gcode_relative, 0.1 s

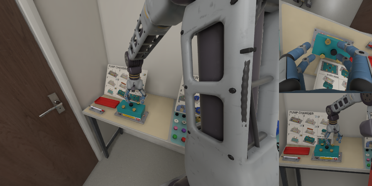R 761 37 179, 0 0 -100, 34 94 0, 66, tips 18 -45 147, 18 37 147, -18 37 147, -18 -37 147. Base. Head -18 33. Camera 296 162 541, 80 -26 -54, -31 -95 0

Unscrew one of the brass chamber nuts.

G91 G1 X12.7 Y12.1 Z-1.1 A0.2 B0.0 C1.8 S48.0
M100 (thumb) 0.0 3.0 0.0
M100 (index) 0.0 -3.7 0.0
M100 (middle) 0.0 -3.7 0.0
M100 (ring) 0.0 3.2 0.0
